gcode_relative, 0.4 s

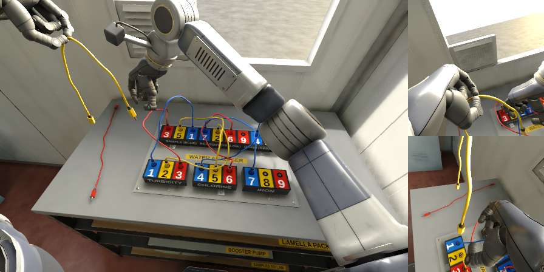R 481 210 1080, -36 9 -93, 65 74 -18, 27, tips 16 18 107, 16 76 108, 6 43 74, -10 40 66, -21 39 60. L 490 326 1241, 25 -46 -85, -97 -5 -25, 0, tips 17 -38 106, 19 -52 108, 6 -45 63, -10 -43 56, -22 -42 51. Base. Camera 114 10 1387, 68 6 -73, 9 -100 0

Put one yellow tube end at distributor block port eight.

T1 G91 G1 X-10.8 Y8.8 Z-0.1 A-1.7 B1.6 C4.2 S22.2
T1 M100 (thumb) 0.2 2.5 0.1
T1 M100 (index) 0.5 -3.8 -0.5
T1 M100 (ring) -1.0 0.0 -0.1
T2 G91 G1 X-0.3 Y-0.2 Z-0.2
